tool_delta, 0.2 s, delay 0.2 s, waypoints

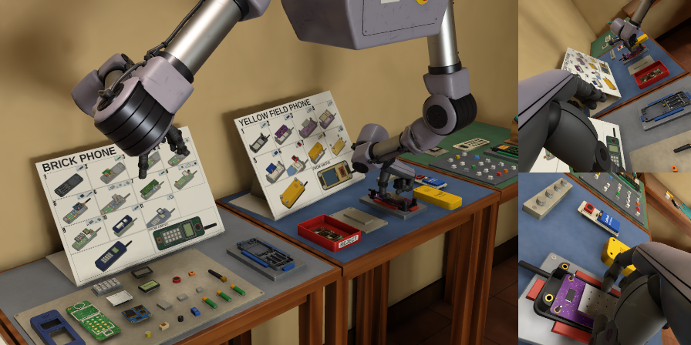R 365 740 1678, -1 100 0, 87 1 50, 17, tips 15 24 109, 23 67 110, 5 45 64, -12 42 57, -28 39 52. L -223 474 1300, 14 99 11, -64 17 -75, 96, tips 15 12 123, 26 -105 124, 5 -106 125, -16 -106 122, -40 -102 103. Base. Camera 767, -1 36 93, 100 3 0

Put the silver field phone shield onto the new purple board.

R500500505500500500485t500502499i500496498m500500500r500500500l500500500 Lt500500500m500500500
